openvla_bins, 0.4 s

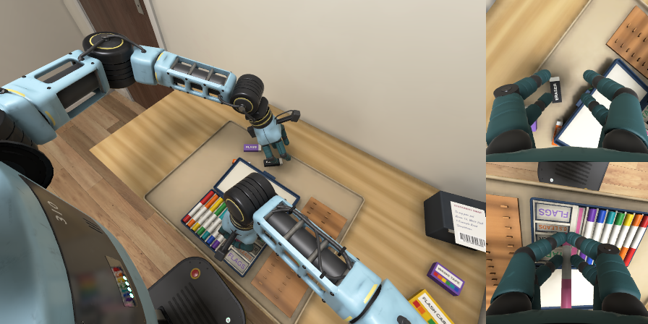R -10 184 566, -10 56 82, -85 -48 22, 0, tips 19 -8 130, 19 6 130, -19 12 131, -19 -13 132. L 111 -33 673, 46 54 70, -4 80 -59, 41, tips 19 29 131, 19 -29 131, -19 -29 131, -19 28 131. Base. Camera 1431, -3 -56 -83

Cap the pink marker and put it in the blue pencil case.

111 137 139 71 82 155 0 128 128 128 128 128 128 128 128 128 128 128 128 130 134 151 130 122 122 92 128 128 128 128 128 128 128 128 128 128 128 128 128 128 128
